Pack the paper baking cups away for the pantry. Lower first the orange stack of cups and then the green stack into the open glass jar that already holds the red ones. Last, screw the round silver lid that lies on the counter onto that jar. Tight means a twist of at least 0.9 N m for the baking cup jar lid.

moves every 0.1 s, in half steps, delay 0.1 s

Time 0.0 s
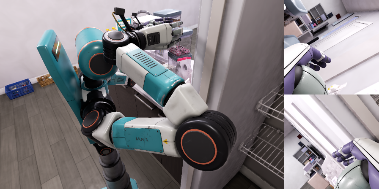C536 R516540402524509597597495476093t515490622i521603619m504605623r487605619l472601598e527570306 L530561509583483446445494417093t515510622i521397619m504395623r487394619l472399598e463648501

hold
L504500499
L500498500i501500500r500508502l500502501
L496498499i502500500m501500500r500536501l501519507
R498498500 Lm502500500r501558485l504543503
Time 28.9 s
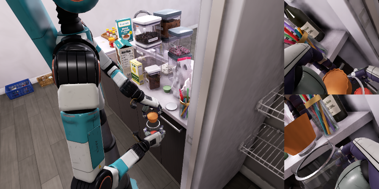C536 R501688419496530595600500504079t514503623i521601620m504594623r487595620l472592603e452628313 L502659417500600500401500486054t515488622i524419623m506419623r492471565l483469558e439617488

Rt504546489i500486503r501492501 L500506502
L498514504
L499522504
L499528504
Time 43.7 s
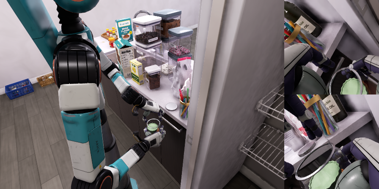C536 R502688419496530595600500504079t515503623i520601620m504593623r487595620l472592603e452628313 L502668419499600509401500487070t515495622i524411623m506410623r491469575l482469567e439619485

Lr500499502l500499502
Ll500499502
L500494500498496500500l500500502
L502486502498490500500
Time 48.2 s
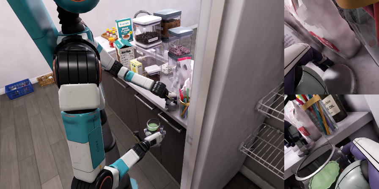C536 R502688419496530595600500504079t514503623i520601620m504593623r487595620l472592603e452628313 L533682460500600500430501429075t515498622i523408622m506410623r491468578l482468571e445618485

Lt500491500i500502500m500504500r500501499l501500499
Lt500481500i500505501m500509500r500501496l501501497
Rt504546489m500483499 Lt501473498i499510501m500513499l502501496
L496498501t501476498r500501496l502501496
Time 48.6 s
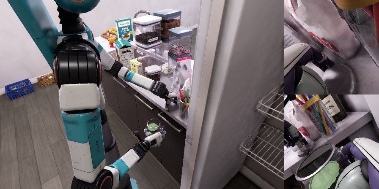C536 R502688419496530595600500504079t514503623i520601620m504593623r487595620l472592603e451628313 L533682460500600500430501429072t515496622i524409623m506410623r492469576l482469569e445618485

Lt501476497i499513501m500515498r500501496l502500496
Lr500501496l501501496
Lr500501496l501501496
Lr500501496l501501496
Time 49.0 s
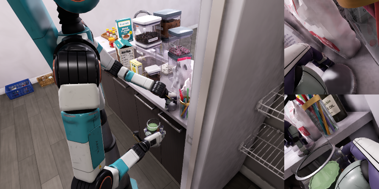C536 R502688419496530595600500504079t515503623i520601620m503593623r487595620l472592603e451628313 L533682461500600500430501429071t515496622i524410623m506411623r492470572l483470563e445618485

L498490500r500501496
L498480498r500501496l501500498
L497464494r500501496l500499498
L490450487e502490514
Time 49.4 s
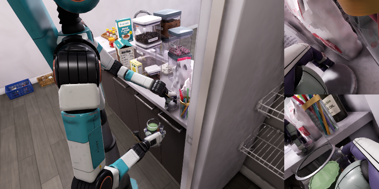C536 R502688419496530595600500504079t515503623i520601620m503593623r487595620l472592603e452628313 L532677460500600501430501429071t515496622i524410623m506411623r492471568l484470559e445617486

L477442473r500500496l500499499
L467446460
L453458444
L444470430
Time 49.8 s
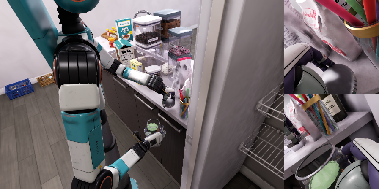C536 R502688419496530595600500504079t515503623i520601620m503593623r487595620l472592603e452628313 L525666452501600500430501429071t515496622i524410623m506411623r492471565l483469557e443617487

L441480424r500500497l501500500
L441486422e492520469
L440492420500500502500e495522463
L442498418e491526457
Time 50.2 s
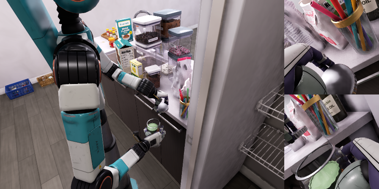C536 R502688419496530595600500504079t515503623i520601620m503593623r487595620l472592603e452628313 L514663437501600501430501429071t515496622i524410623m506411623r492472564l483469557e441621482

L445504425e490526454
L452504433e491522459
L464504451498500502500
R498498500 L476502469
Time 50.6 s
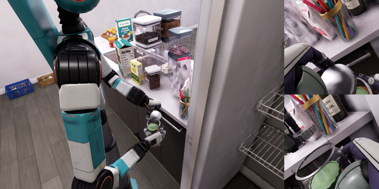C536 R502688419496530595600500504079t515503623i520601620m503593623r487595620l472592603e452628313 L502664420500600500430500428071t515496622i524410623m506411623r492472564l483469557e439627471

L490500487
L501500496
hold
hold
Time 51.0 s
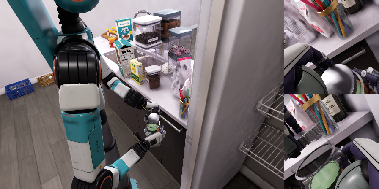C536 R502688419496530595600500504079t515503623i520601620m503593623r487595620l472592603e452628313 L501664418499600499430499429071t515496622i524410623m506411623r492472564l483469557e439627469

L498502500
L500508502
L498516504
L498520504
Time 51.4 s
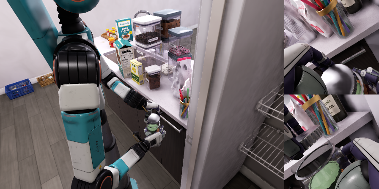C536 R502688419496530595600500504079t515503623i520601620m503593623r487595620l472592603e452628313 L501666419499600499430499429071t515496622i524410623m506411623r492472564l483469557e438627470

L498520502t502476497i498512501
L500516500
L500512500
L500508500
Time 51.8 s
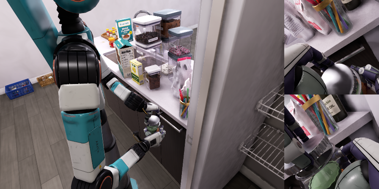C536 R502688419496531595600500504079t515503623i520601620m503593623r487595620l472592603e452628313 L501669419499600499430499429071t517496622i523409623m506411623r492472564l483469557e437628469

hold
hold
hold
R500496498498500500500 Lt500476497
hold
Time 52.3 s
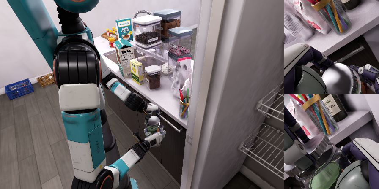C536 R502688419496531595600500504079t514503623i520600620m503593623r487595620l472592603e452628313 L501670419499600499430499429071t517496622i523409623m506411623r492472564l483469557e437628470

L500502498
L501502496
hold
L500502498
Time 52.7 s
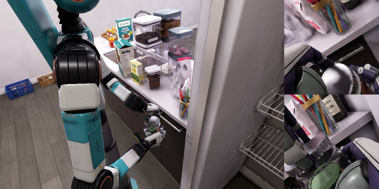C536 R502688419496531595600500504079t514503623i520600620m503594623r487595620l472592603e452628313 L501670419499600499430499429071t516495622i523409623m506411623r492472564l483469557e437628469

L498502498
hold
L500502500
hold
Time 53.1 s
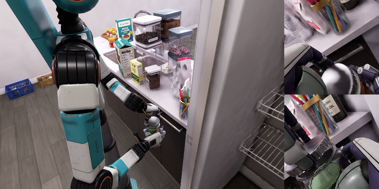C536 R502688419496530595600500504079t514503623i520600620m503594623r487595620l472592603e452628313 L501670418499600499430499429071t515495622i523409623m506411623r492472564l483469557e437628469

L500502500
L498500500502500498500
L500500498504500499500
L501498496506500501500
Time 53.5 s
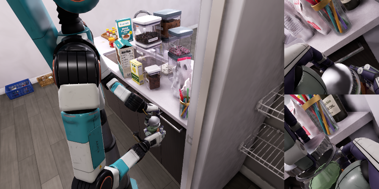C536 R502688419496530595600500504079t514503623i520600620m503594623r487595620l472592603e452628313 L501670418500600500430500429071t515495622i523409623m506411623r492472564l483469557e437628469

L501496496506500501500
L500498498506500501500
L500496498
Lt500476497
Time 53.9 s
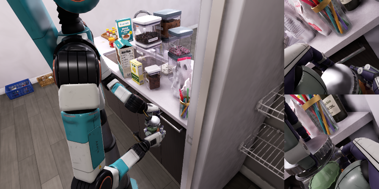C536 R502688419496531595600500504079t515503623i520600620m503593623r487595620l472592603e452628313 L501669418499600504430502429071t516495622i523409623m506411623r492472564l483469557e438628467

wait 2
L498500500
L498502500
L498504502498500498500
L498504502496500498500
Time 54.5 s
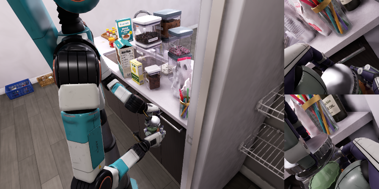C536 R502688419496531595600500504079t515503623i520600620m503593623r487595620l472592603e451628313 L501669418499600504430502429071t516495622i523409623m506411623r492472564l483469557e438628467

L498504502494500499500
hold
hold
L498502500
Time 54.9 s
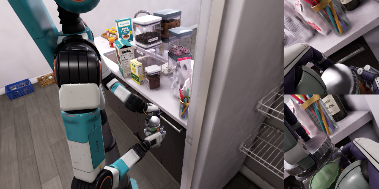C536 R502688419496531595600500504079t514503623i520600620m503593623r487595620l472592603e451628313 L501670418500600501430501428071t516495622i523409623m506411623r492472564l483469557e437628468

hold
L500502500
L502502500500506500500
R500496500 L500502500500524500500
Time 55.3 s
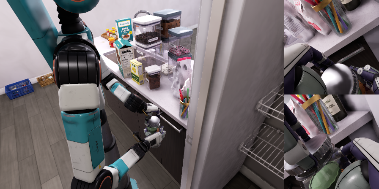C536 R502688419496531595600500504079t514503623i520600620m503593623r487595620l472592603e451628313 L501670418501600501430501429071t516495622i523409623m506411623r492472564l483469557e437628468

L498500500500544500500
L498500500500568502500t499476497m501514498
L498502502500584502500
L498502502498590502500
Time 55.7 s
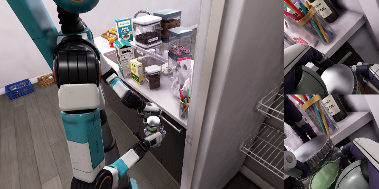C536 R502688419496531595600500504079t515503623i520600620m503593623r487595620l472592603e451628313 L502670418501600501405501469070t515495622i523409623m506411623r492472564l483469557e437621483

L498500500498592502500
L498498498500594502500
L498498500500594500500
L498498500498592500500
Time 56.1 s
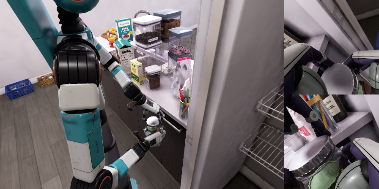C536 R502687419496531595600500504079t515503623i520600620m503593623r487595620l472592603e451628313 L502670418500600501404500529070t514495622i523409623m506410623r492472564l483469557e439611496

L498500500498592502500t501477498
L498500500500592502500
L500498500500578502500
L500496500500560502500
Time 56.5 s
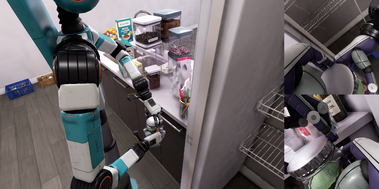C536 R502688419496531595600500504079t515503623i520600620m504593623r487595620l472592603e451628313 L502670418501600501449500586070t514495622i523410623m506411623r492472564l483469557e457590506

L498498502500536500500
L498498502500514500500
hold
hold
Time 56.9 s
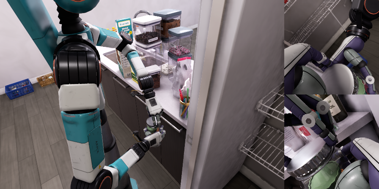C536 R502687419496531595600499504079t515503623i521600620m504593623r487595620l472592603e451628313 L502670418501600500463500593070t514495622i523410623m506411623r492472564l483469557e463584506

Lt502480498i499511501m501512499e508492499
Lt501492500i499504501m500505500r500500499
Lt500501500i500499500m500499500r500500499l499500500
Lr499500500l499500500
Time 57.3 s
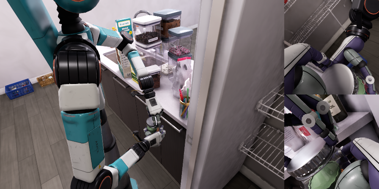C536 R502688419496531595600500504079t515503623i521600620m504593623r487595620l472592603e451628313 L502670418501600500463500593073t515496622i523408622m506409623r493472564l483470556e464583506

Lt500501500r499500500l501500500
Lt500501500i500499500m500499500r500500501l501500500
Lt500502500i500498500m500498500r501500500
Lt500505500i500494499m500494500r500500503l500500502
Lt500507500i500493498m501491500r499499505l500499508
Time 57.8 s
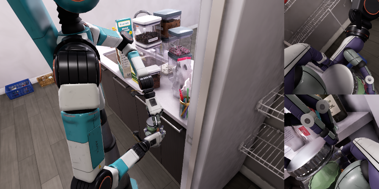C536 R502688419496531595600500504079t515503623i520600620m503593623r487595620l472592603e451628313 L501670418501600500463500593077t514498622i523406622m506407623r493472565l483470556e464583506

Lt500505500i500496499m500494500r499499505l500500507
Lm500498500r499497506l499499509
Lr500498505l500499507
Lr500498504
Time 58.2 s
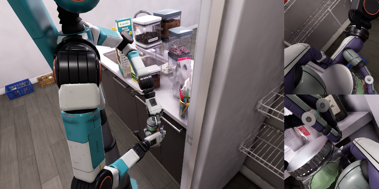C536 R502688419496531595600500504079t515503623i520600620m503593623r487595620l472592603e451628313 L501670418500600501463500593089t514504622i523401621m506400623r492470571l482469563e464583506

L498500498500484500500r500499503l500499504
Rt502546489m501484499 L498500498500462500500
L496502499500438500500r500500501l500499502
L498502500500416500500r500501501l500499502
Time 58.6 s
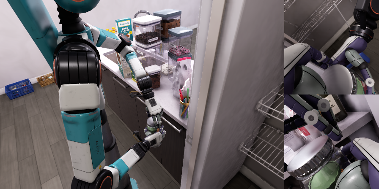C536 R502688419496531595600500504079t515503623i520600620m504593623r487595620l472592603e451628313 L501670418500600501446499584089t514504622i523401621m506401623r492468577l482468569e453593506

L500500500500404498500
L498500500501402496500e428584449
L500500500500402498500
L502502500500400498500
